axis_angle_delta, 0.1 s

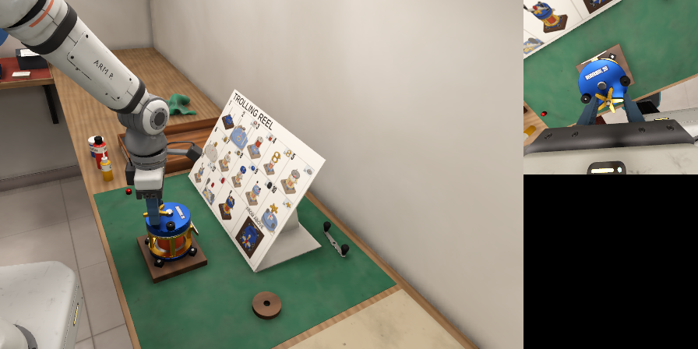R 322 262 944, 0 0 -100, -7 -100 0, 45. Base. Camera 365 -365 1450, 23 80 -55, 97 -23 7

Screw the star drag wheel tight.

position: -0.2 0.0 0.1; rotation: 0.00 0.00 -1.00 29.8; gripper: 3.5
